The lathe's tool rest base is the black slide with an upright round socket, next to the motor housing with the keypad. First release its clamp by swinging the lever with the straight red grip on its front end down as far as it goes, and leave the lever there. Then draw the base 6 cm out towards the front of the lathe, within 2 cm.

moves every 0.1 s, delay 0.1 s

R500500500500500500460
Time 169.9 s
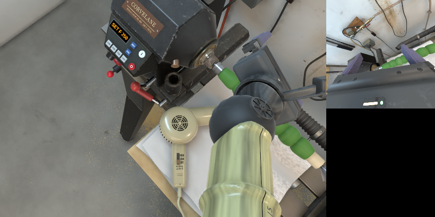C573 R553622304550560562552536423110e507553199

R494502499500502500460
R486506497500506501460
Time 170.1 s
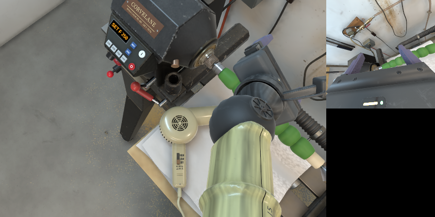C573 R553622304551560561551536422076e506553199

R473511495501511501460
R461515494503515501474
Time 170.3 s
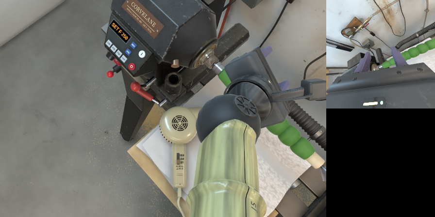C573 R547624303555560558545537419037e504553200

R454519494506516502500
R453522494508514503500
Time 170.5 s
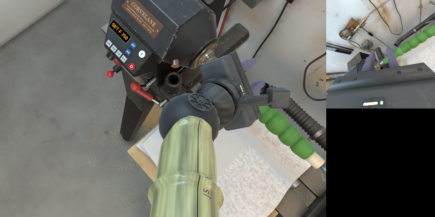C573 R537628302561559553535541416032e499554203

R454525494510512504500
R454528495511511505500
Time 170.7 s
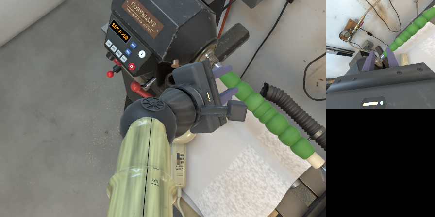C573 R527633301564556552526548416032e493556205

R455530496512510506500
R456531497512510506500
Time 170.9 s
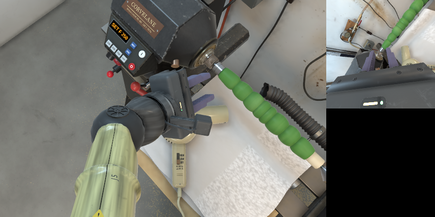C573 R518640300566554552518556419032e485559209

R457532497513510506500
R457533498513510505500
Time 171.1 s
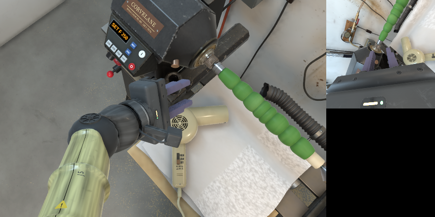C573 R508647300568552552509565424032e477563212

R458535498513510505500e452529512
R460536498514511504500e451533511
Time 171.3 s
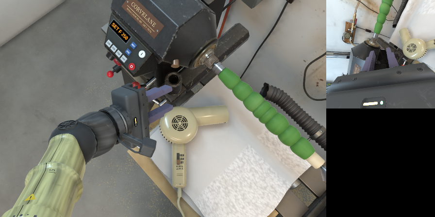C573 R499654299570549552501572431032e467569215

R463537497514511504500
R466538498514511504500
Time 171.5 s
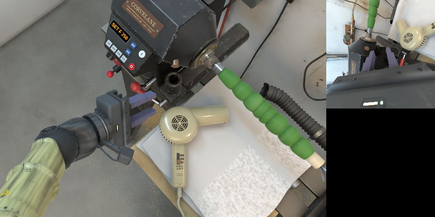C573 R491662299573545551494579439032e457577217

R471539499515511504500
R475540500515511505500
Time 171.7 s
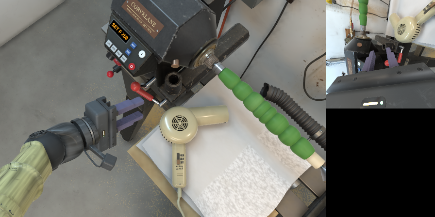C573 R484670299576541550487585449032e448586219

R480541502514511505500
R485540505514511505500
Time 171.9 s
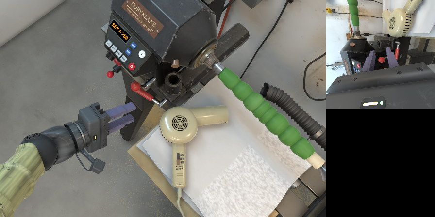C573 R480679299579539548480590460032e441596222

R491539509514510505500
R496538514515510505500
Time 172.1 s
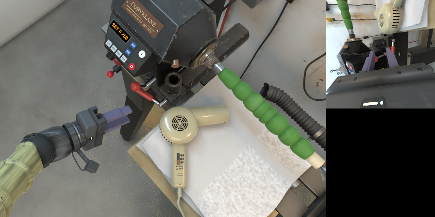C573 R477688301581536546474592472032e437606225

R502536522515510505500
R507533529515509505500
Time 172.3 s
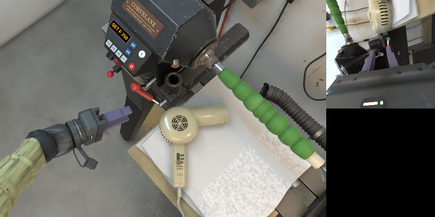C573 R477696305584534543469594485032e434616229

R511525530512507504500
R511515526509504502500
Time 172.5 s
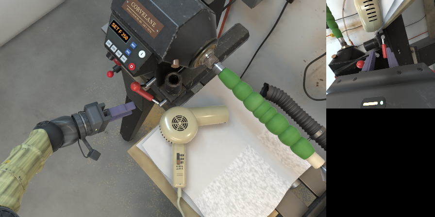C573 R480702312585532541466594496032e435625235

R508507517506502501500
hold
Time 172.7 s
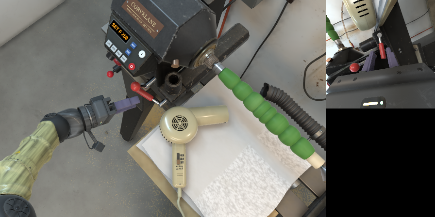C573 R482704316586531541466594501032e436629238

R501500501
hold
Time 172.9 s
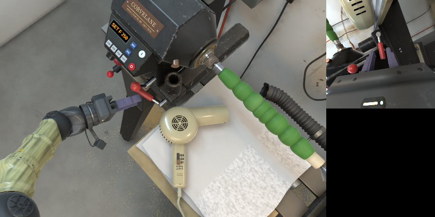C573 R482704316586531541466594502032e436629238

hold
R503501502
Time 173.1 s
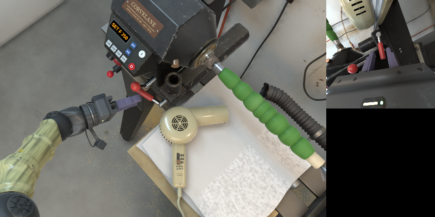C573 R482704316586531541466594502032e436629238

R509503505
R514505508
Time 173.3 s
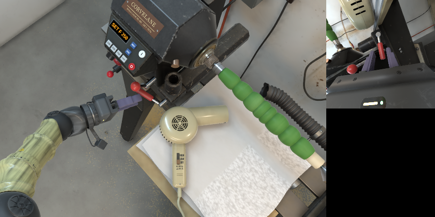C573 R484704317586531542466594502032e437630239

R517506509
R515505508
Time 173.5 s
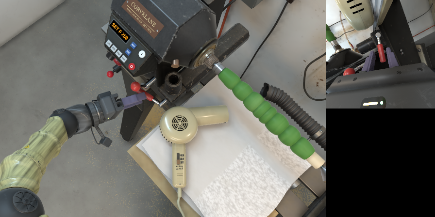C573 R487706319586531541466594502032e438631241

R513504506500500500468
R509503504
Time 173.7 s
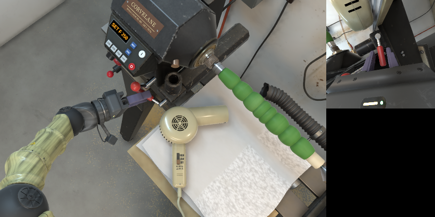C573 R490707321586531541466594502022e439632242

R504502502
R504500502
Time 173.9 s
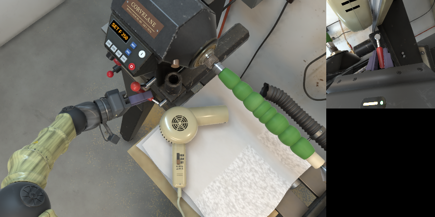C573 R490707321586530541466594501017e439633242

hold
hold
R504503502497500498500
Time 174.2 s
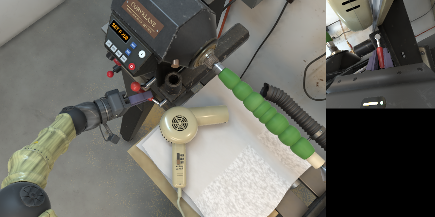C573 R490707321586530541466594501017e439633242

R504505502493500494500
R503507503488500490500
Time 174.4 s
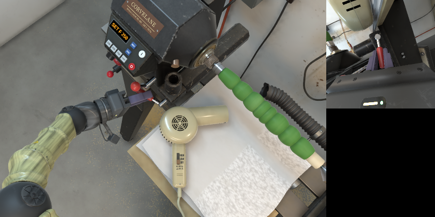C573 R490708321587529540470595497017e440634243

R504509502486500487500
R504509502485500487500
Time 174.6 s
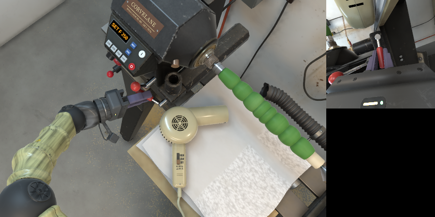C573 R490709321590524537479597487017e441638245

R505509501485500487500
R505509501485500487500
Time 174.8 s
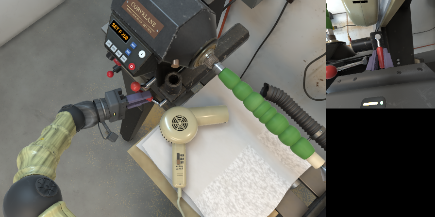C573 R490711321592519535488597477017e442643246

R506509500485500487500
R506509500485500487500
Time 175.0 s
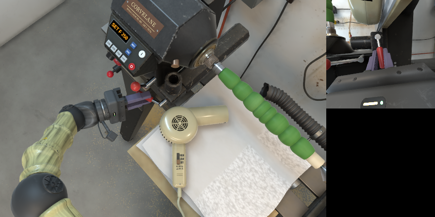C573 R490712321593514533498594466017e443648248

R507509499485500487500
R508509498485500487500
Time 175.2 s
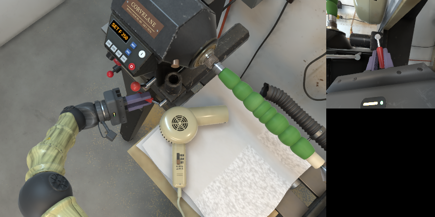C573 R490714321595508532507590456017e444652248

R508508498485500487500
R509508497485500487500
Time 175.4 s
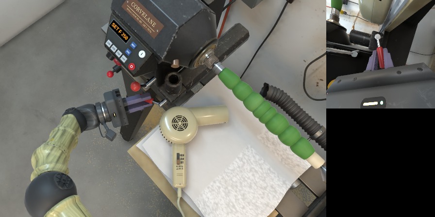C573 R491715320595502531515583447017e445657249

R509507497485500487500
R510507497485500487500
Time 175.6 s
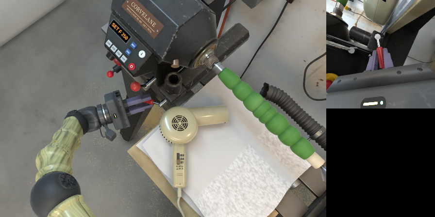C573 R491716320595496531523575438017e445661249

R510506496485500487500
R510505496485500487500
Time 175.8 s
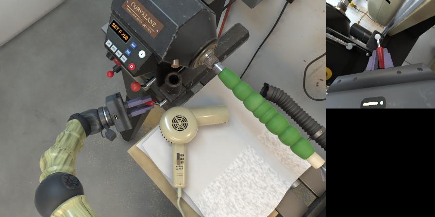C573 R492717319594490532530565430017e446665248

R510504496486501488500
R509503497491501492500
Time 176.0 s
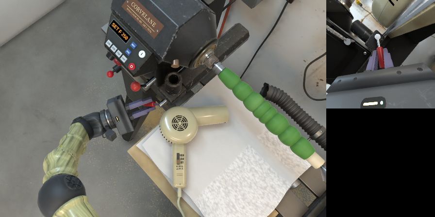C573 R493718318593485533536555424017e446667248

hold
hold
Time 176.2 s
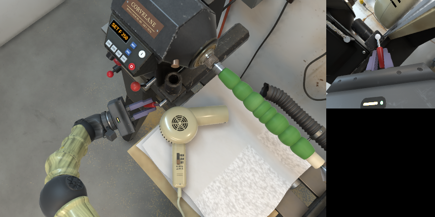C573 R493718318593484534537553424017e446668248

R501501496498501499500
R495502492499501500500
R488502486
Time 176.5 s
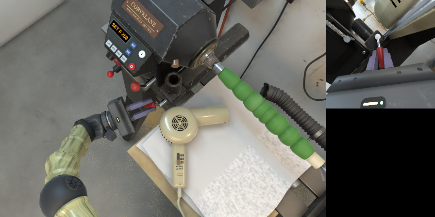C573 R493718318593484534537553424017e446668248

R481502480
R477502476
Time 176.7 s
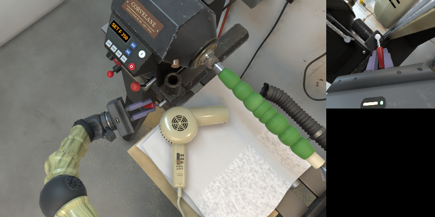C573 R491718316593485533536553424017e444667246

R478502477
R480502479
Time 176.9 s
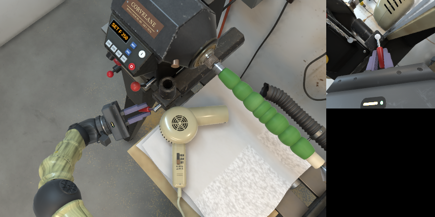C573 R487718313593485533536553424017e441666244

R483502482
R489502487
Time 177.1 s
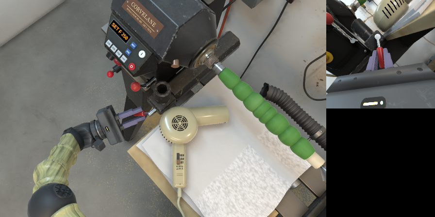C573 R483718310593485533536553424017e440666242

R494502492
hold
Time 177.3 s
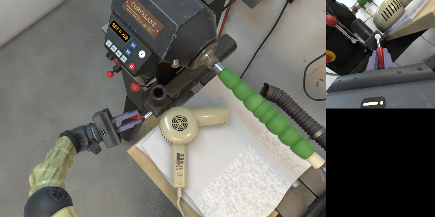C573 R482718308593485533536553424017e439666241

hold
R498501496499501499525
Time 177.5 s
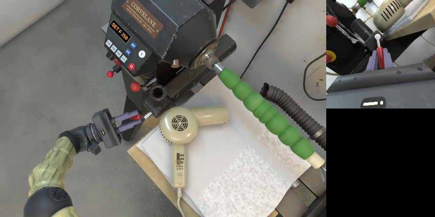C573 R482718308593485533536553424017e439666241

R498501497
R497500499499500499500
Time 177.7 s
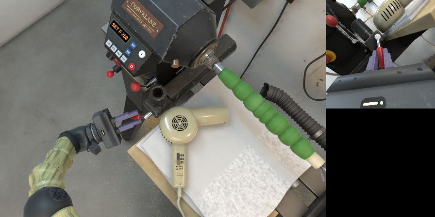C573 R482719308593484533536553423035e439667241

R497500499
R490501496
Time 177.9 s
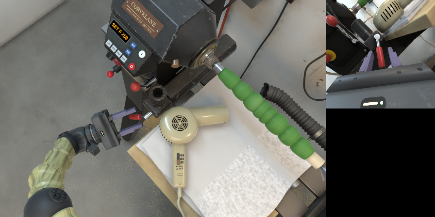C573 R481719308593484533536552423042e439667241

R480501493
R469498490
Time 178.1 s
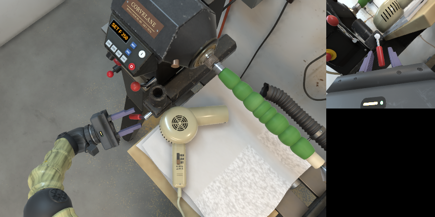C573 R478719307593484533537552423042e438668240

R464494488
R470490490
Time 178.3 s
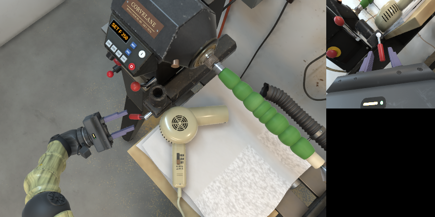C573 R471719304593484533536552423042e436669237

R480489493
R490493497
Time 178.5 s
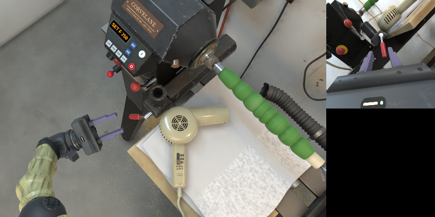C573 R465716303593484533536552423042e435668236

hold
hold
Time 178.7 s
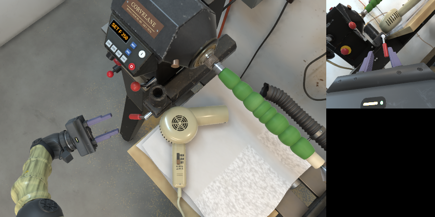C573 R463715302593484533536552423042e435667235

hold
hold
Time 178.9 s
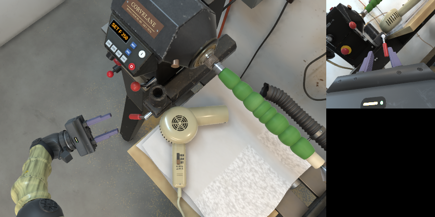C573 R464715302593484533536552423042e435668235

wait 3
R500499499
hold
hold
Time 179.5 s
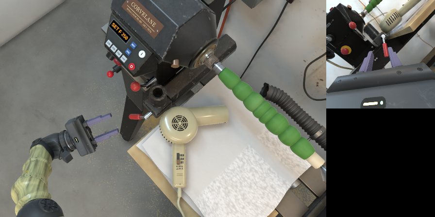C573 R464715302593484533537552423042e434667235

hold
hold
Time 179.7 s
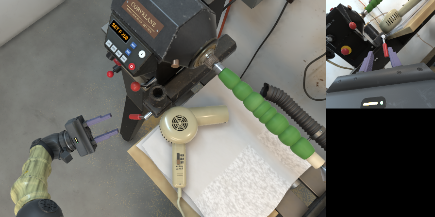C573 R463715302593484533536552423042e434667235

hold
hold
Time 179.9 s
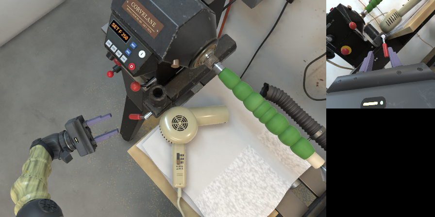C573 R463715302593484533536552423042e434667235

hold
hold
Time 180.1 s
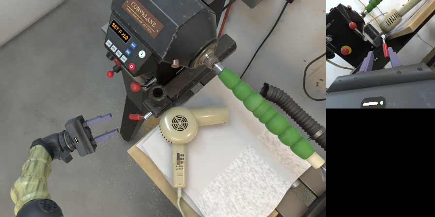C573 R463715302593484533536552423042e434667235

hold
hold
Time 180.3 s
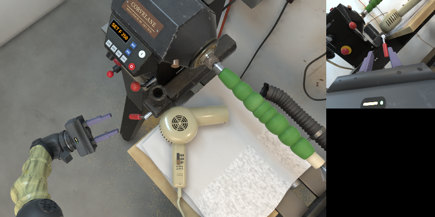C573 R463715302593484533536552423042e434667235

done
